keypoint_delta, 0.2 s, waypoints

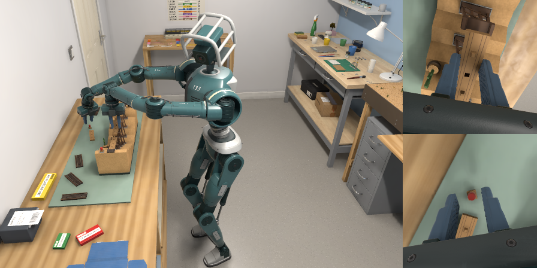R -681 982 1681, -22 95 22, 67 -1 74, 30. L -447 877 1448, 1 100 -5, 100 0 9, 25. Base. Camera 1047, 0 54 84, 100 0 0

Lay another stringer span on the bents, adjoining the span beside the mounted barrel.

R500505500501500500500500500 L501503500493500499505500501 B500500500
